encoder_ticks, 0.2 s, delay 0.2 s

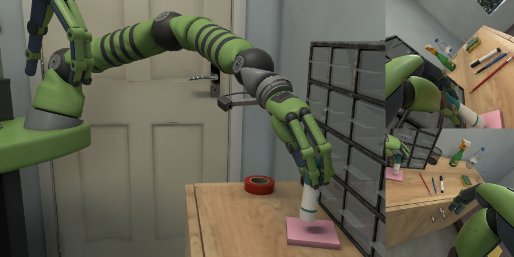R joints -29 22 -14 94 -36 37 34, 679 -145 260, 0 0 -100, 100 0 0, 118, tips 15 -28 141, 23 110 144, 6 110 144. L joints 12 65 35 55 -40 12 -32, 955 121 95, 49 -6 -87, -67 61 -42, 22, tips 14 -24 147, 24 -61 144, 6 -61 144. Torso joints 461. Camera 1189 -416 309, -65 72 -23, 74 67 0
1717,2298,1883,3116,1643,2474,2432,118,15,-28,141,23,110,144,6,110,144,2183,2791,2441,2675,1597,2180,1685,22,14,-24,147,24,-61,144,6,-61,144,461

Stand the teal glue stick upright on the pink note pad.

1717,2299,1884,3116,1644,2475,2432,118,15,-28,141,23,110,144,6,110,144,2172,2781,2394,2703,1587,2134,1702,7,16,-35,147,22,-51,141,6,-58,143,461
